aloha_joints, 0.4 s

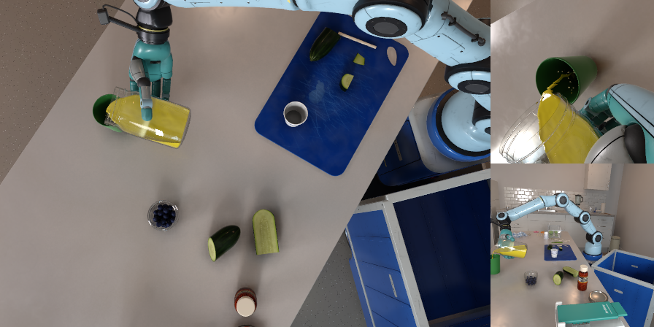R joints -63 39 9 67 51 75 45, 406 784 141, -97 19 -11, 16 28 -94, 86, tips 18 3 148, 24 107 149, 4 107 149, -15 108 144, -33 102 130. Camera 125 637 1088, 14 -4 -99, -24 -97 0
[-1.092, 0.687, 0.150, 1.167, 0.892, 1.314, 0.793, 0.76, 0.018, 0.003, 0.148, 0.024, 0.107, 0.149, 0.004, 0.107, 0.149, -0.015, 0.108, 0.144, -0.033, 0.102, 0.130]

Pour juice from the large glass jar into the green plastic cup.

[-1.092, 0.699, 0.141, 1.152, 0.889, 1.341, 0.823, 0.63, 0.021, 0.032, 0.147, 0.024, 0.086, 0.149, 0.005, 0.097, 0.148, -0.015, 0.102, 0.145, -0.033, 0.102, 0.130]
